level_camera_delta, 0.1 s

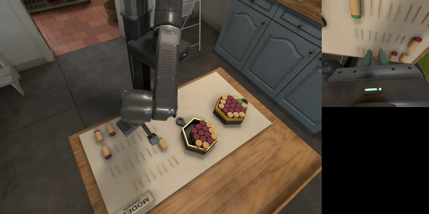R -70 552 285, -11 96 25, -73 9 -68, 22. Base. Camera 632, 4 83 56, 100 -4 0

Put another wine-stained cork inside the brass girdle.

R528488494490492486478 B500500500
